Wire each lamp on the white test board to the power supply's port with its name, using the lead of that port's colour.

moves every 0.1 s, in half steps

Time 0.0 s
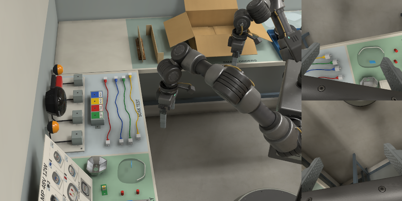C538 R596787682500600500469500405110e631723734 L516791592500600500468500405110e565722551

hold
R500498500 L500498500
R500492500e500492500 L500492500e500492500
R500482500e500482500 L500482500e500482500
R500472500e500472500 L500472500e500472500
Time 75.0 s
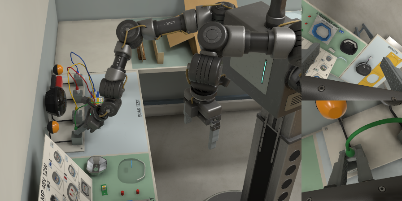C538 R421831616429570506508499600017e478736656 L532717486500600500548500412110e595648494

R501538502
R501540502
R501536502
hold
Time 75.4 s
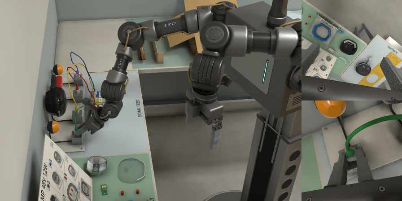C538 R421833616427568506508500600017e479738656 L533716486500600500548500412110e595648494

R501538502
hold
hold
R501522502
R501510502
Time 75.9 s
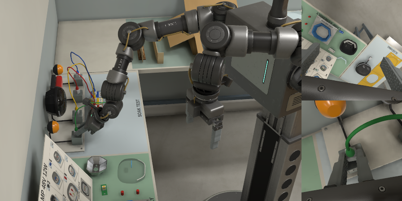C538 R421833616427568506508500600017e478738656 L533716486500600500548500412110e595648494

R501506502
R503506501500498496511
hold
hold
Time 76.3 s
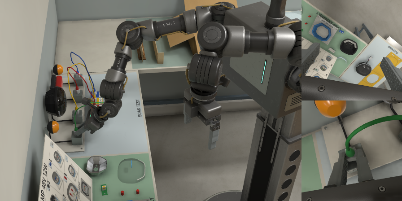C538 R421833616428570505507500600019e478737657 L532717486500600500548500412110e595648494

hold
R500498500
R509488499
R521476499
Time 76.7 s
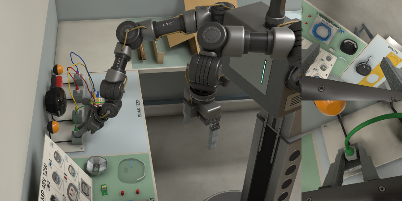C538 R421833616429570505507500600028e478737657 L532717486500600500548500412110e595648494

R534464497
R542458502499500498500
R555462526500496493500
R569474555501488487500e499462579
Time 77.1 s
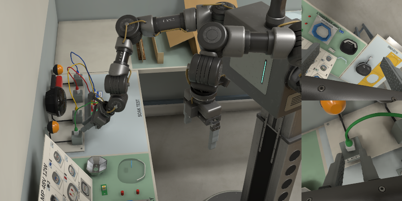C538 R429825617430571504506500600028e477732662 L532717486500600500548500412110e595648494

R581488588501474473500e514464639
R588498607503460460500e531464680
R592502617506450451500
R593502618510442446500e559468662
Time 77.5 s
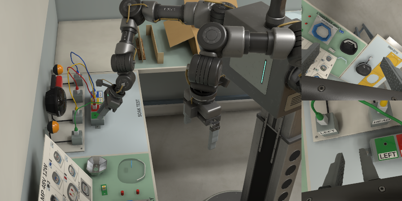C538 R446824636449585492483499598028e482725692 L532717486500600500548500412110e595648494

R591504622517438441500e559476628
R581504629522438443500e549478590
R561504639529438445500e531482551
R538504647534438449500e514488522
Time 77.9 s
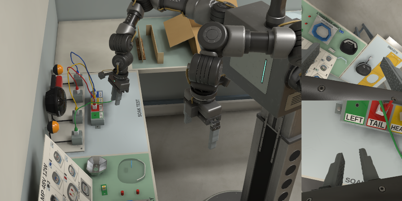C538 R461824660487599492444499583028e492720711 L532717486500600500548500412110e595647493

R515504655539440453500e495494492
R499506653540444459500
R491516637535456470500
R493528614526470481500
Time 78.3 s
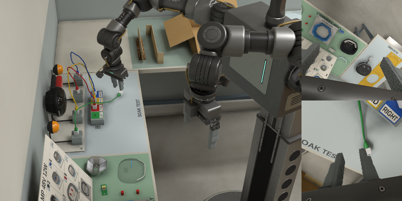C538 R462826689512598516418500557028e490720709 L532717486500600500548500412110e595648494

R497538580515482490500e498532494
R502542547
R504538524
R502530511
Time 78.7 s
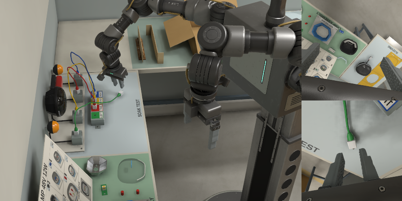C538 R462833700515596524414501551028e490726708 L532717486500600500548500412110e595648494

R499516503
hold
hold
R500500500
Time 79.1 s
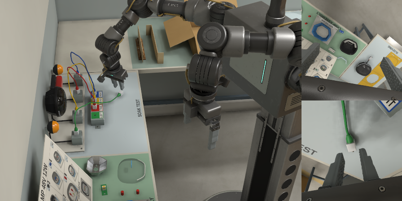C538 R462836701514596524414500551028e490727707 L532717486500600500548500412110e595648494

hold
R500510500
R503526501e500522496
R504538502e502534496
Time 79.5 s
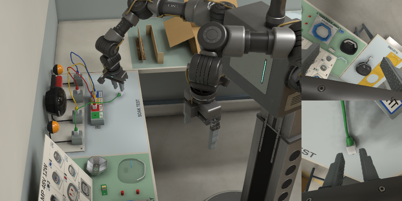C538 R463839701514596524414500551028e490728707 L532717486500600500548500412110e595648494

R506542506e501532494
R504536507
R504530507
R503520505500500500472
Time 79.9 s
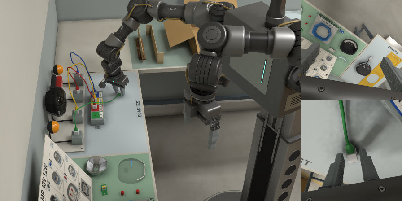C538 R463846702515596524414500551028e490734706 L532717486500600500548500412110e595648494

hold
hold
hold
hold
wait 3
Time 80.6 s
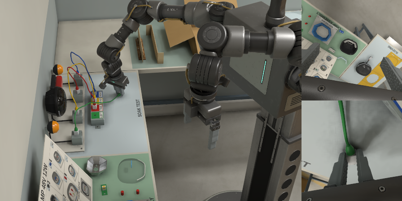C538 R463846702514596524414501551017e490734705 L532717486500600500548500412110e595648494

R500484500
R500466500
R500442496495502503500
R500426488487506509500
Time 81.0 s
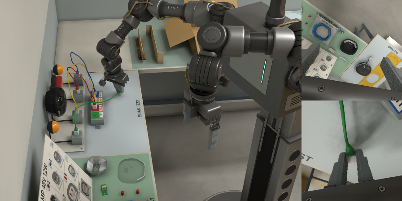C538 R463841702514596523414500551017e491731709 L532717486500600500548500412110e595648494

R494420468466514522500
R490424447447522536500
R485444429433526548500
R483464418430526555500
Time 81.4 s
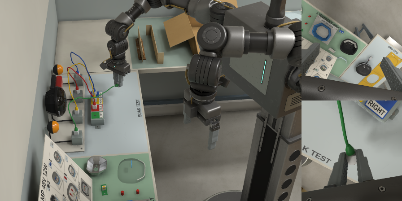C538 R461827693494600493421499561017e506723729 L532717486500600500548500412110e595648494

R481480415436526556500
R482488417440526555500
R479494423447524554500
R478498429451522553500
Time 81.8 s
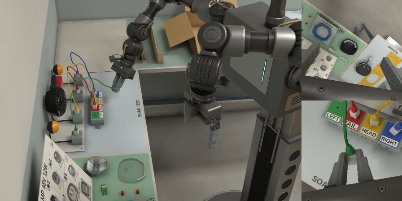C538 R458824677456581461433500574017e518724738 L532717486500600500548500412110e595648494

R473500432457522554500
R465506435458522556500e455594448
R456514433459522558500
R450522434464520552500
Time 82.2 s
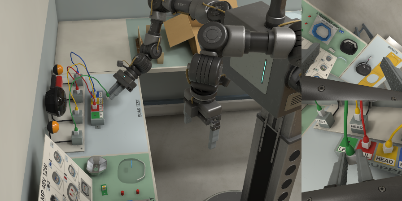C538 R450824664427547451444500583017e511738730 L532717486500600500548500412110e595648494

R445526438476516537500
R445524452489508519500
R453522464
R466518477499502503500
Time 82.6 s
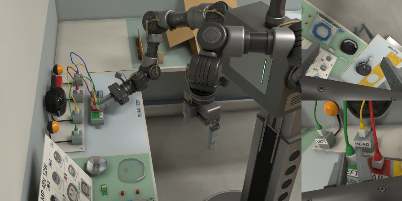C538 R440829654417529452450500586017e506756717 L532717486500600500548500412110e595648494

R475512483
R483508489
hold
hold
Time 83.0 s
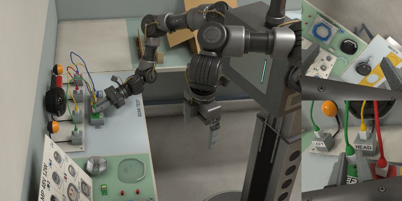C538 R436830652417528452450500587017e505758714 L532717486500600500548500412110e595648494

hold
hold
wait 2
R500502500
R499514498
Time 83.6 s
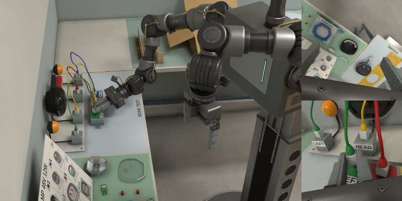C538 R436831652417528452450500587017e505758714 L532717486500600500548500412110e595648494

R499528498
R501536497
R500536500
R500536500
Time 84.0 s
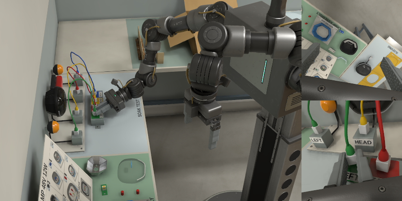C538 R436835652416526452450500587017e505762711 L532717486500600500548500412110e595648494

R500538500
hold
hold
hold
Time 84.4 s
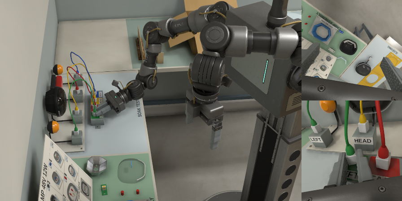C538 R436836652416525452451500587017e506764710 L533717486500600500548500412110e595648493

R500516500
R500504500
R500500500
R500500500502498496511
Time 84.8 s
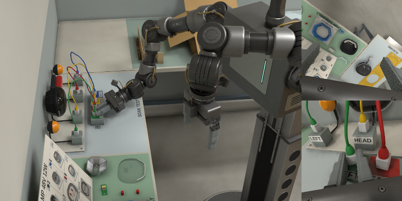C538 R436836652417528452450500587017e506763711 L532717486500600500548500412110e595648494

hold
hold
hold
R503498501
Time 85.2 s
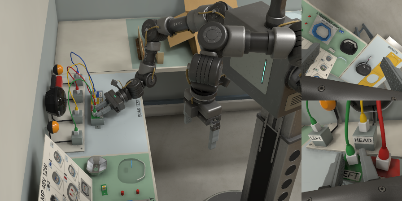C538 R436836652417528452450500587028e505762712 L532717486500600500548500412110e595648494

R513494508
R526488514
R539484523
R548476526
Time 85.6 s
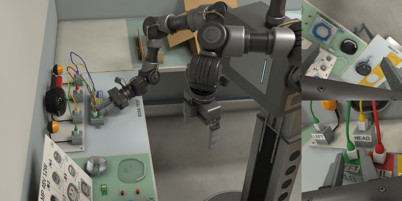C538 R440834654417529452450500587028e507760715 L532717486500600500548500412110e595648494

R562460529
R573440529502500499540
R581424526501500497540
R582418520501500497540
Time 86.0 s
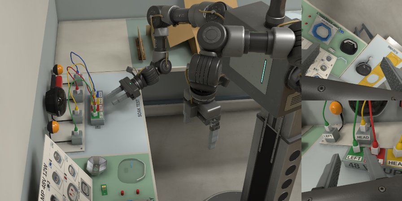C538 R454823660417530453450500587042e511751725 L532717486500600500548500412110e595648494

R572426515501500497540
R558438512502500499534
R541456509
R529468508
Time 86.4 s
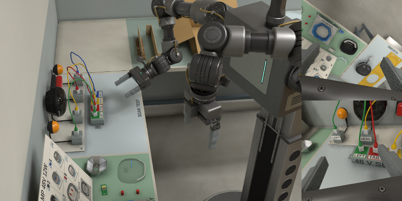C538 R467810663417532453451499587090e516742733 L532717486500600500548500412110e595648494

R515484505
R506494501
hold
hold
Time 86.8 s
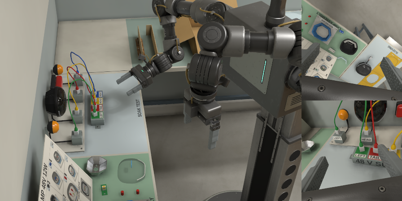C538 R468809663417531453450500587090e517741734 L532717486500600500548500412110e595648494

R500500500
hold
hold
hold
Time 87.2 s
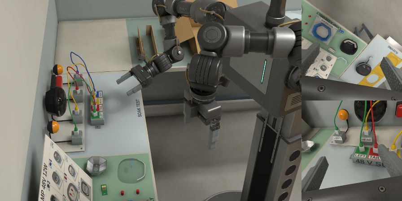C538 R468809663417531453450500587090e517741734 L532717486500600500548500412110e595648494

hold
hold
hold
hold
